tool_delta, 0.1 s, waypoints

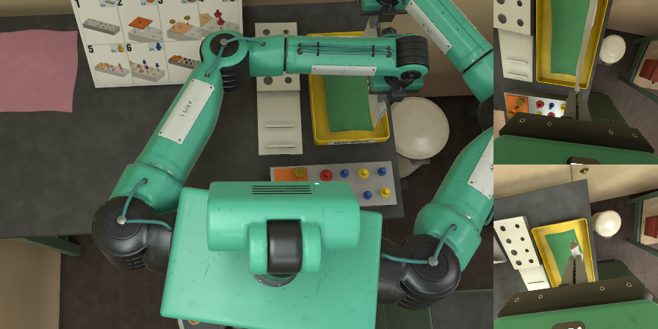R 323 1168 679, 0 100 0, 100 0 4, 2. L 329 1166 479, 0 100 0, 100 0 4, 3. Base. Camera 2221, 0 97 26, 100 0 0

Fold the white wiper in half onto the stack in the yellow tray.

R508506509500501496498 L505517509499500496503 B500500500
